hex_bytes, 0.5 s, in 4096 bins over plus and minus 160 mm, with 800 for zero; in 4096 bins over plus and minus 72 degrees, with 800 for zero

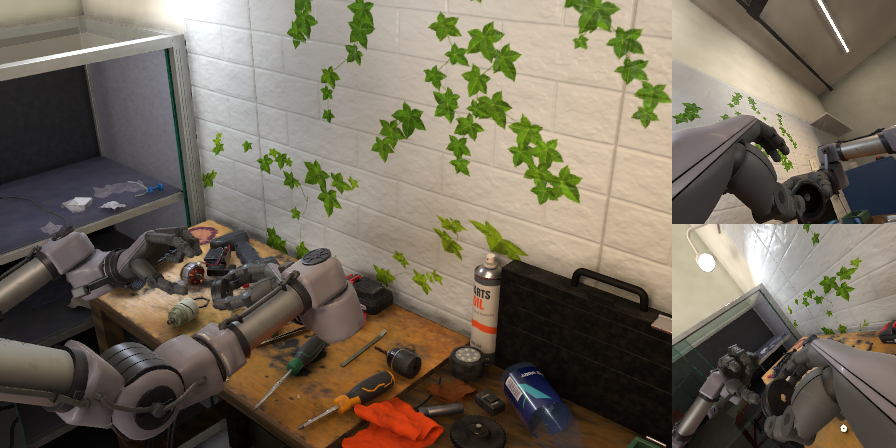R -199 602 1025, -96 27 10, 9 -3 100, 45, tips 15 16 124, 23 75 125, 5 76 125, -12 42 56, -28 39 51. L -268 574 1053, 85 23 -47, -32 94 -12, 55, tips 15 -12 124, 24 -82 125, 5 -81 125, -11 -40 66, -27 -38 59. Base. Camera 1462, -1 43 90, 100 3 0

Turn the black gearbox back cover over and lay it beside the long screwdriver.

6DF7DF7E68E262C6E5AE780080080080080080080080080080080080080080080071D82277D6598A369A6AE8008008008017F48008007F4801800800800800800800800800800
